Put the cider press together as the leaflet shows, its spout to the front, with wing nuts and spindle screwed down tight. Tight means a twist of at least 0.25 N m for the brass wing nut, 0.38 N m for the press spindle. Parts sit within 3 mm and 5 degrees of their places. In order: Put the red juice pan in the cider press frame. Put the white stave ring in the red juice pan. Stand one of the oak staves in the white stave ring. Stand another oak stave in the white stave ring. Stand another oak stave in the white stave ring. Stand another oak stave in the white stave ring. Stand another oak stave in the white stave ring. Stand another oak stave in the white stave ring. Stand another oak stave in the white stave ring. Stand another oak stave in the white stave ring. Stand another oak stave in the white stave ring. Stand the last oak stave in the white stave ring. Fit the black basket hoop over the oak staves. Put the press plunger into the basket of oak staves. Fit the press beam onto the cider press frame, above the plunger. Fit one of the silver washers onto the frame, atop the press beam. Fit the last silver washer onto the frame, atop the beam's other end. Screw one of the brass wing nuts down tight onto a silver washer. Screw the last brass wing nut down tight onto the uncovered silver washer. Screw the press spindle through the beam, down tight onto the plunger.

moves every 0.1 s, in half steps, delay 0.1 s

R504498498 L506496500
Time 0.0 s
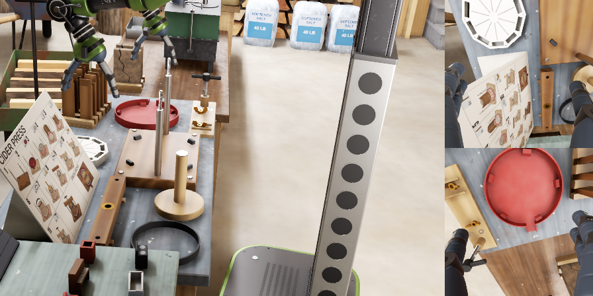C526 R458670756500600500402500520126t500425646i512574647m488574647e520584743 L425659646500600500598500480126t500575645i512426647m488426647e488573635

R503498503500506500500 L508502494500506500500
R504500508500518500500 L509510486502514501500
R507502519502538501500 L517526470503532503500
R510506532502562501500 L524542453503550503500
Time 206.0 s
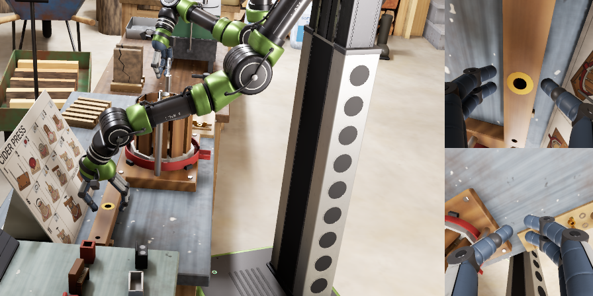C526 R466676737500600500537500593014t500484645i512515647m488515647e544630706 L448714582521597509402521502056t500537645i512464647m488464647e529618597

hold
hold
L503500500
hold
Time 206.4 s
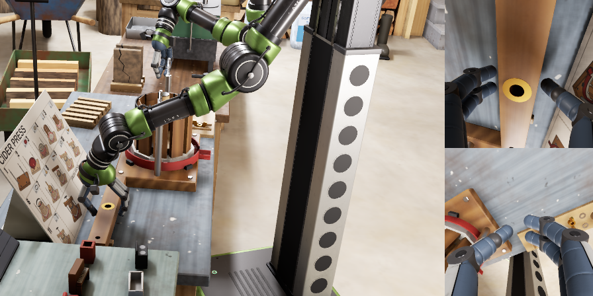C526 R466676737500600500537500593014t500484645i512515647m488515647e544630706 L448717582521597509402521502056t500537645i512464647m488464647e528618597

hold
Lt500495500i500505500m500505500
L502500501
Lt500495500i500505500m500505500
L502500501t500495500i500505500m500505500
Lt500495500i500506500m500505500
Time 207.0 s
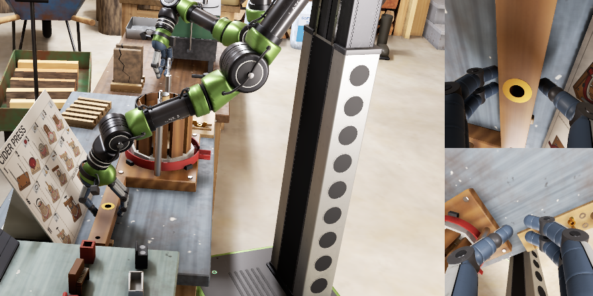C526 R466676737500600500537500593014t500484645i512515647m488515647e544630706 L448717582521597509402521502046t500532645i512469647m488469647e528618597

Lt500501500i500506500m500505500
Lt500499500i500501500m500501500
Lt500488497i500508498m500508498
Lt500476492i500516495m500516495
Lt500468487i500523492m500523492
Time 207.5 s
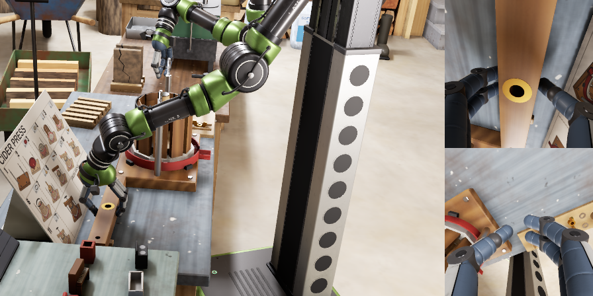C526 R466676737500600500537500593014t500484645i512515647m488515647e544630706 L448717582521597509402520502042t500531646i512472647m488472647e528618597

Lt500470488
Li500524492
Lm500523493
hold
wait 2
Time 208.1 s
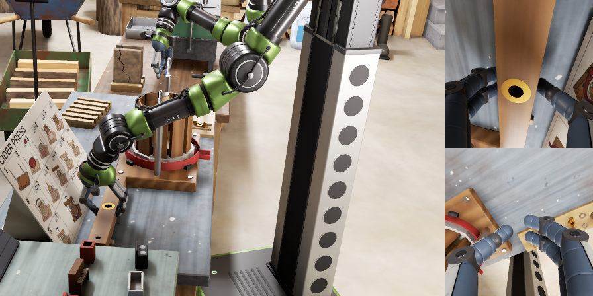C526 R466676737500600500537500593014t500484645i512515647m488515647e544630706 L448717582521597509402521502038t500528644i512473647m488473646e528618597

hold
L500496500
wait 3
R503490500e499492502 L500486500e497490500
R503476500e499476502 L502472501e499476502
R503456500e499460502 L503454500e502460501
R503440500e499450502 L503438500e504452501
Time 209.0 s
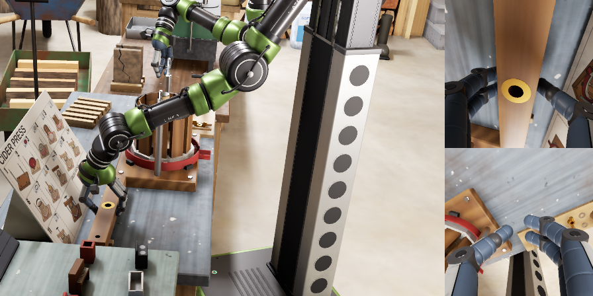C526 R465674737500600500537500593014t500484645i512515647m488515647e544628706 L448716582521597509402521502038t500528644i512473647m488473646e527616597

R502434501e497446503 L503428500e506450502
R502436501e497446503 L503430500e504448501
R502442501e499446502 L503436500e500446500
R503446500e499446502 L502442501e497444500
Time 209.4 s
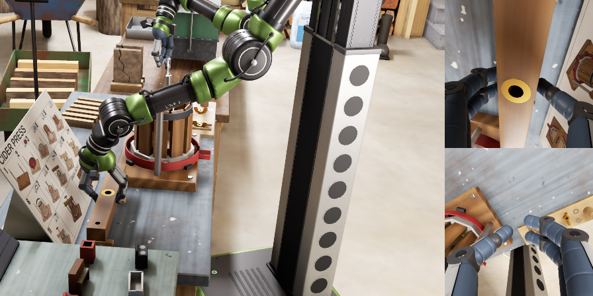C526 R466663737500600500537500593014t500484645i512515647m488515647e544618706 L448704582521597509402520502038t500528644i512473647m488473646e529607597

R503446500e500446500 L500444500e496444499
R503446500e499446502 L500444500e496444499
R502452501e500446500 L503450500e493442499
R502468501e500454500 L503464500e488448498
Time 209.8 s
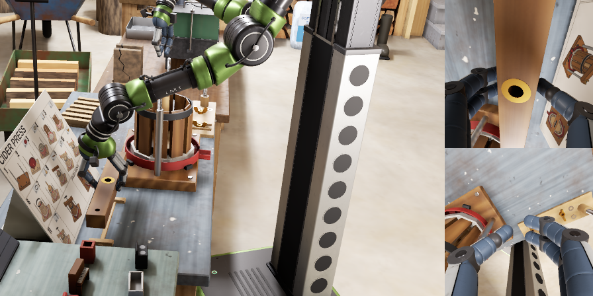C526 R465654737500600500537500593014t500484645i512515647m488515647e544609706 L448695582521597509402520502038t500528644i512473647m488473646e529598597

hold
R503494500
hold
hold
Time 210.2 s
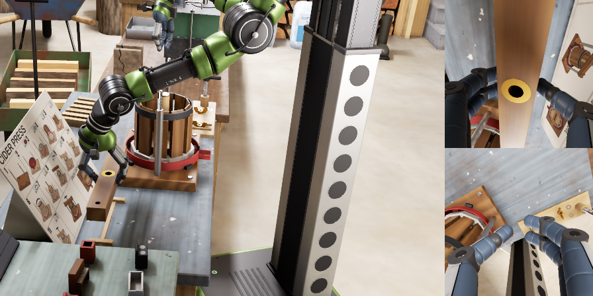C526 R465652737500600500537500593014t500484645i512515647m488515647e544605706 L448693582521597509402521502038t500528644i512473647m488473646e528593597

hold
hold
L505490507499512502500
L507484514499526502500
L513472524500552500500
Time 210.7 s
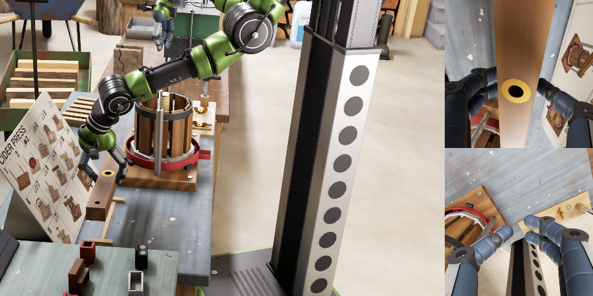C526 R465652737500600500537500593014t500484645i512515647m488515647e544605706 L448692582521598508402520505038t500528644i512473647m488473646e529594598

L519460537500574500500
L524450546500596500500
L527442554500612500500
L528440560500620500500
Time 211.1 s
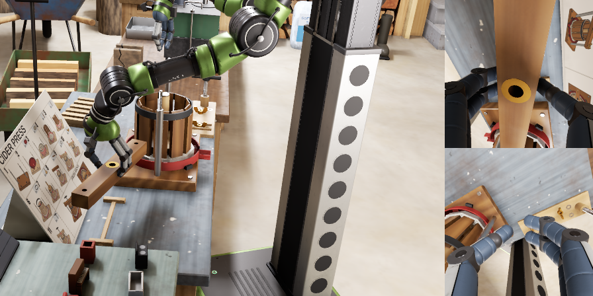C526 R465652737500600500537500593014t500484645i512515647m488515647e544605706 L451686588522598498413521545038t500528644i512473647m488473646e534597600

L529438561500624500500
L524440562500626500500
L519446561501626498500
L505452559501628498500
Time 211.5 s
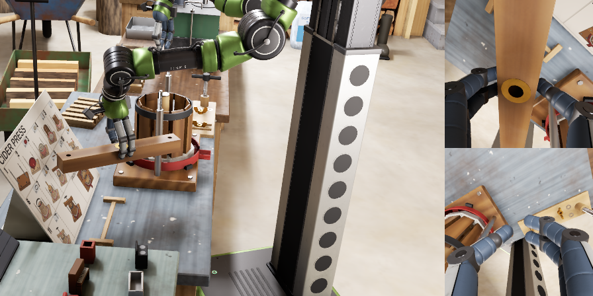C526 R465652737500600500537500593014t500484645i512515647m488515647e544605706 L455677598515598483463521590038t500528644i512473647m488473646e537599604

L494460560501628498500
L478466560501628498500
L467474561500628497500
L458478559500626497500
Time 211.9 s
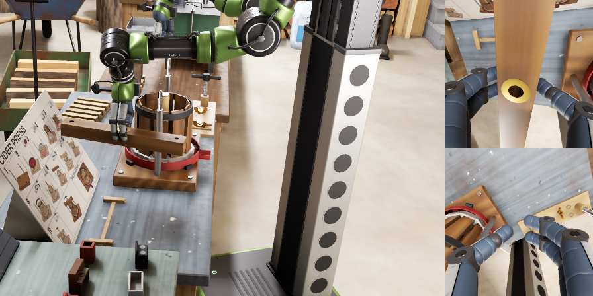C526 R465652737500600500537500593014t500484645i512515647m488515647e544605706 L453671607500597478533521592038t500528644i512473647m488473646e531596608

L455480559500626497500t500472490i500524491m500524492
L455480559501626498500
L455480559501626498500
L459476557500628500500
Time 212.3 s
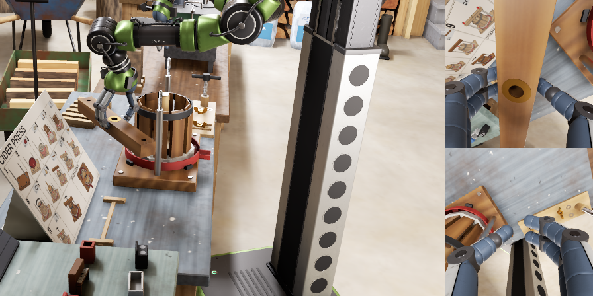C526 R465652737500600500537500593014t500484645i512515647m488515647e544605706 L445669617485597483586521547038t500529645i512473646m488473646e521591613

L462472557502628501500
L474466556502628501500
L486460554502628501500
L506454555500628500500
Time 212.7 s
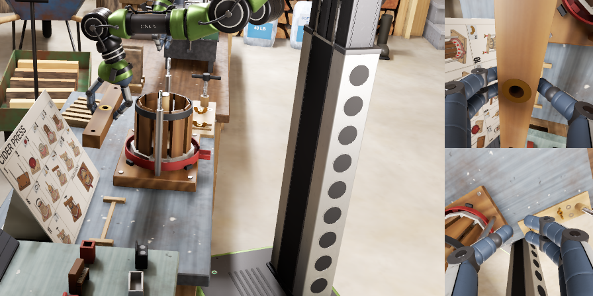C526 R465652737500600500537500593014t500484645i512515647m488515647e544605706 L438665625477597496597522487038t500529645i512473646m488473646e518588618

L526452556498626499500
L541448560497622500500
L554446564497618500500
L559446566497614500500
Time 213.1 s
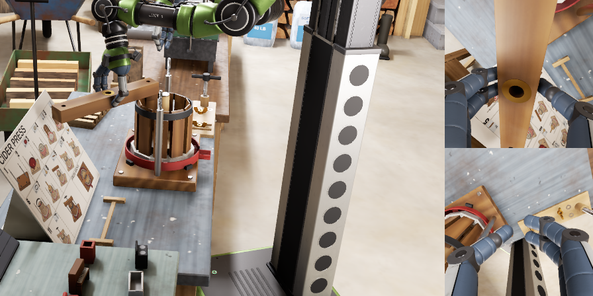C526 R465652737500600500537500593014t500484645i512515647m488515647e544605706 L440658635480597512564522426038t500529645i512473646m488473646e524592621

L563446569497614500500
L564446567497614500500
L565446565498614499500
L563448561500616500500
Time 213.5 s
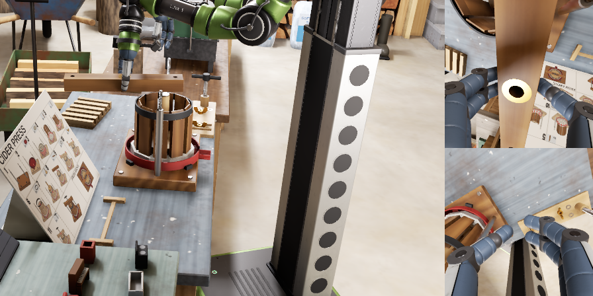C526 R465652737500600500537500593014t500484645i512515647m488515647e544605706 L451649648492598521498521402038t500529645i512473646m488473646e538598623

L564452557500618500500
L563454553500620500500
L563458553500620500500
L562464550500622500500
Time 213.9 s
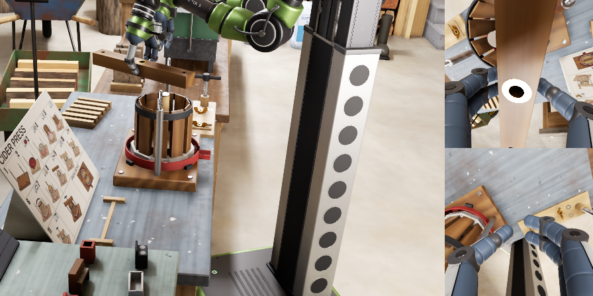C526 R465652737500600500537500593014t500484645i512515647m488515647e544605706 L462641658508598521437521425038t500529645i512473646m488473646e546601623

L561472552502620501500
L556492545502610501500
L547510537502594501500
L533526526502564501500
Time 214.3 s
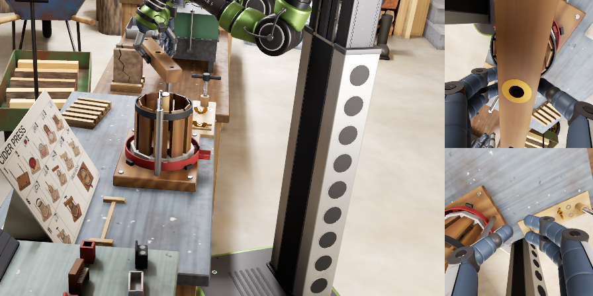C526 R465652737500600500537500593014t500484645i512515647m488515647e544605706 L471638667519598512404521480038t500529645i512473646m488473646e551603622

L520530514502536501500
L510522506
L507512501500506500500
hold
